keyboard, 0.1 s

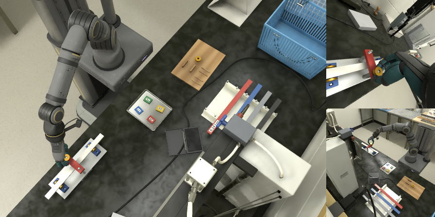R -359 1167 270, 0 100 2, -6 2 -100, 20, tips 12 24 104, 20 58 105, 5 56 105. Base. Camera 1222, 0 93 37, 100 0 0

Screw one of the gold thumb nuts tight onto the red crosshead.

> e11 x15
